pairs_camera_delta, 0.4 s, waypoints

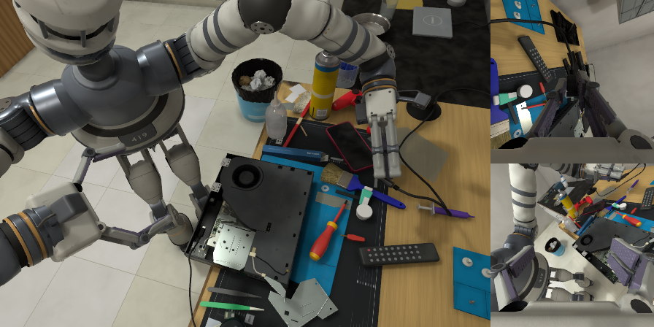R -157 32 463, 61 -35 71, 52 86 -2, 118. L 271 12 571, 1 98 -18, -42 -16 -89, 20. Camera 1440, -10 -56 -82

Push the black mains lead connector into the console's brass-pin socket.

R: position x=+49 y=+13 z=+0 rotation rx=+7.8 ry=-1.2 rz=+3.2 grip=-79 | L: position x=-72 y=+4 z=-32 rotation rx=-15.8 ry=+3.9 rz=+17.0 grip=-19
